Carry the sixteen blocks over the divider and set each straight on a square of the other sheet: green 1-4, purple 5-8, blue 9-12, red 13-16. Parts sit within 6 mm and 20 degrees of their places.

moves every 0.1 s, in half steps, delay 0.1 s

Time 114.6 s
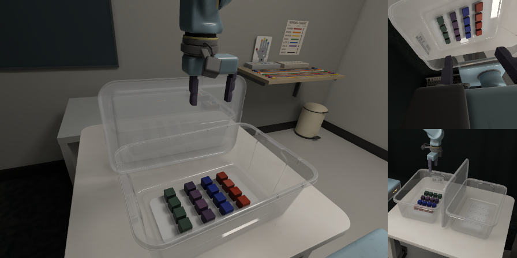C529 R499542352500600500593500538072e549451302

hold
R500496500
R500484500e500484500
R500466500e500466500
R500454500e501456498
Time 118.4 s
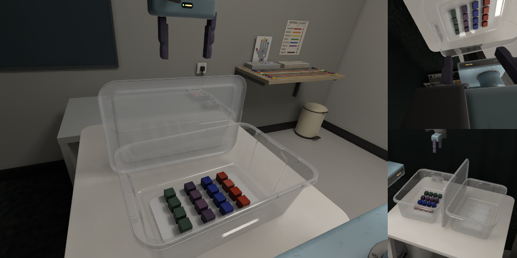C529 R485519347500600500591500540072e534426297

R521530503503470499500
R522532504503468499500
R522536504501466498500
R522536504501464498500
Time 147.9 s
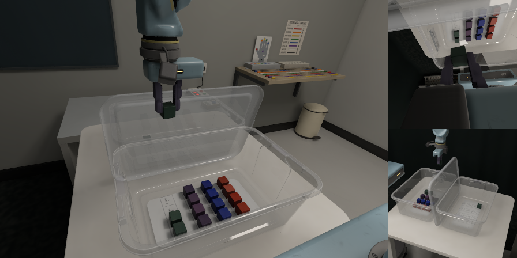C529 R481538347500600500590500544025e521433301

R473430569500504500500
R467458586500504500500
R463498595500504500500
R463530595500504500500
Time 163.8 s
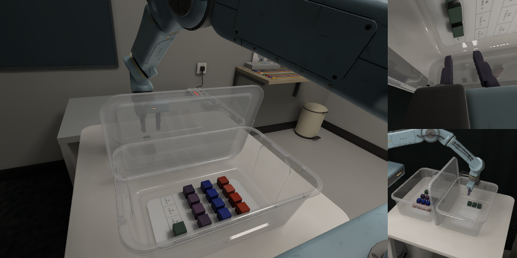C529 R462580395503599490593501537036e499488342

R511392468496500498500
R512394461495500497500
R516398457495498497500
R519404451495498497500
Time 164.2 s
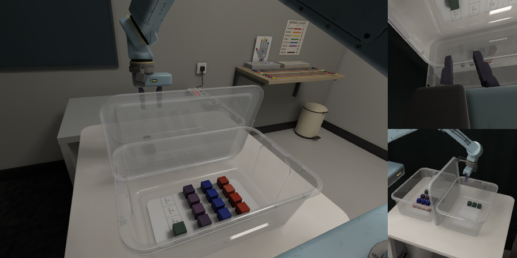C529 R465557387504599487593501537036e503469334

R522410442495500497500
R525412434493500497500
R529418425493498497500
R531430417493498497500
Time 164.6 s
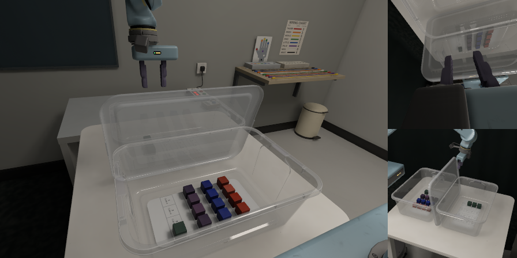C529 R470538373506598483593501538036e510452323

R534456407491500496500
R538486403492500494500
R537524405492500494500
R534554412491498496500
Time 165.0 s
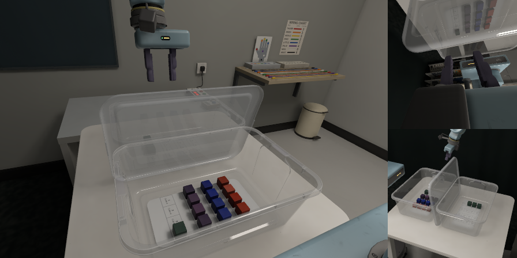C529 R478534353509597478593500537036e516440311

R529578423491498496500
R526586433493500497500e477512493
R523588438495500497500
R522590440496500498500
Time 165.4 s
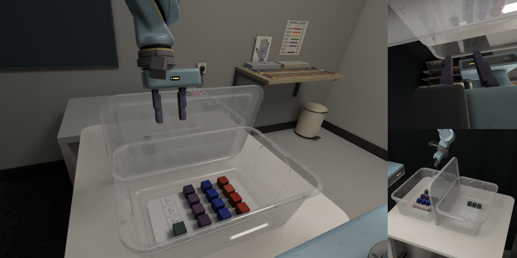C529 R484552338511596473593500538036e512442310

R523592442496500498500
R523594442496500498500
R520594450496500498500
R516594457496500498500
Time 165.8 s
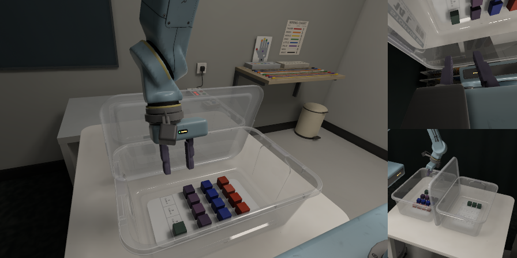C529 R489576324513594470592500538036e504451314

R510598474
R502594492498500499500
R496578503
R497556507
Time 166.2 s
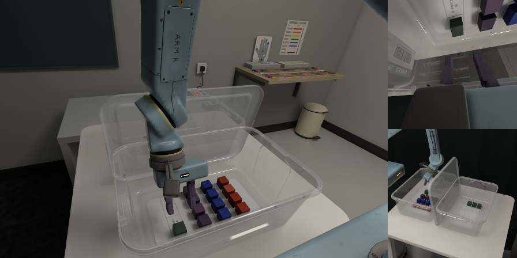C529 R489593322514594468592500538036e496466323

R497534505
R499520502
R500508500
R500502500
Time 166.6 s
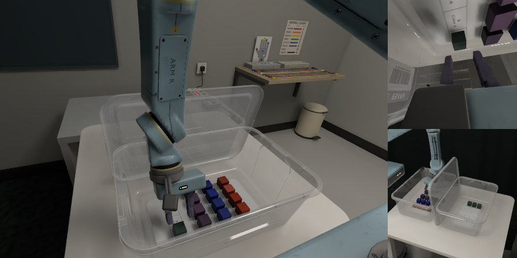C529 R489598323513594469592500538036e495471325

hold
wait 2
R500512500500498500500
R500526500
R500534500500498500500
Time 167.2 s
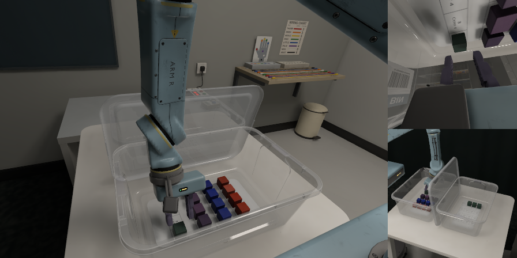C529 R489601323514594469592500539036e494473326

R500536500
R502528501
R504516502
R504508502
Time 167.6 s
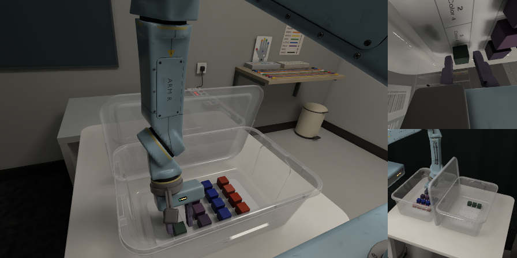C529 R489607323514594469592500539036e493478329

hold
hold
hold
R500500500499500502464
hold
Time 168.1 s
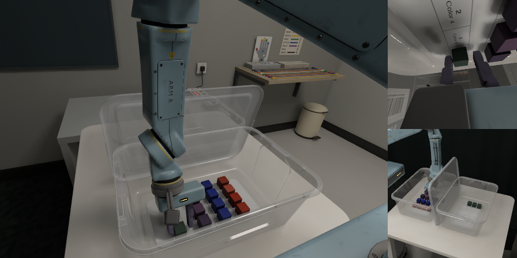C529 R490607323514594469592500540036e493479329

hold
hold
hold
hold
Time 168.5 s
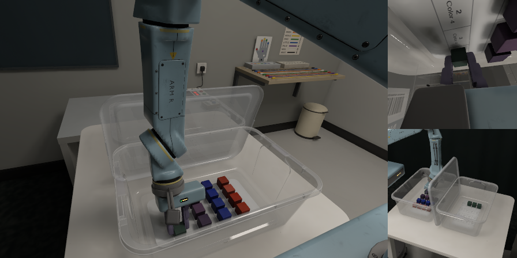C529 R490607323513594469592501540025e493479330

hold
hold
R500488500499500497500
R500476500
R500464500501500498500
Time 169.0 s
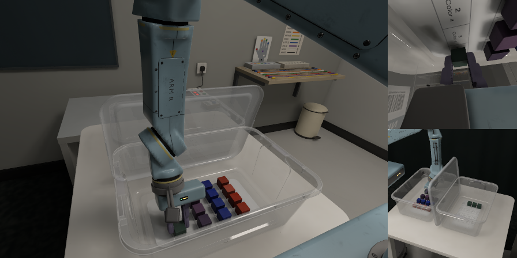C529 R490604323514594468592500539025e493477328

R501452498
R502432496
R503412493
R501400498
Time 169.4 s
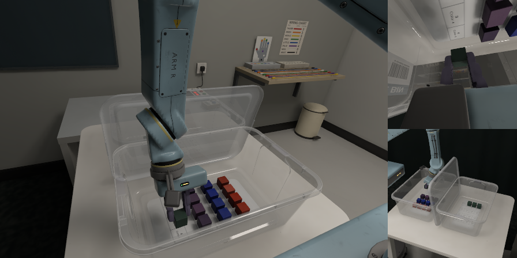C529 R490587322514594469592499539025e498464322

R499398506
R493398523
R486398538e538442463
R482404547
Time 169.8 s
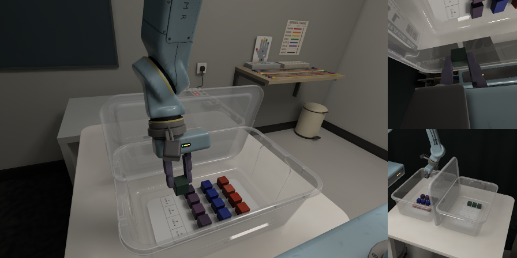C529 R488565328514594469592499539025e506448313

R479406552
R479408557
R478408558
R478414560
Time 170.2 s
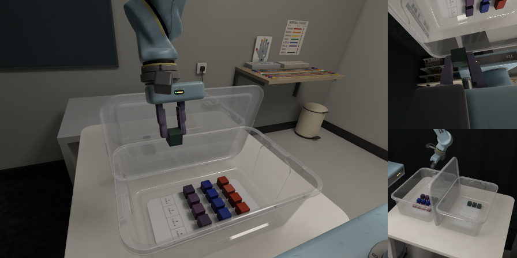C529 R484548338514594469592499539025e514442310

R476416564
R472420571
R469432578
R466456588
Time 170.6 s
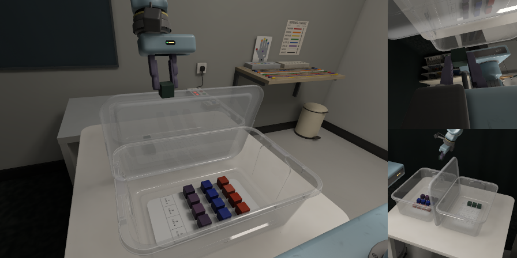C529 R479530353514594469592499539025e516442314

R462482597499502502500
R464524592
R470558581
R474584567
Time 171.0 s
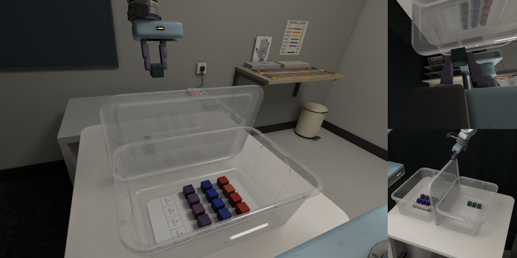C529 R472533372514594468592499538025e510456327

R481596553
R484604543
R485608540
R487608536500502500500
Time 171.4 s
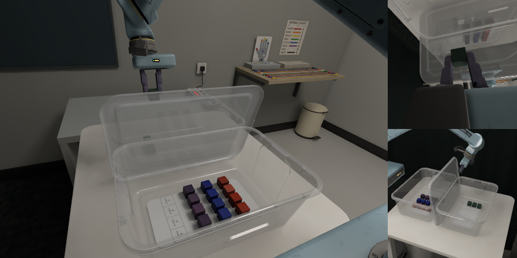C529 R467556383514594468592499538025e504473338

R488606534
R489610532
R491612529
R493606523
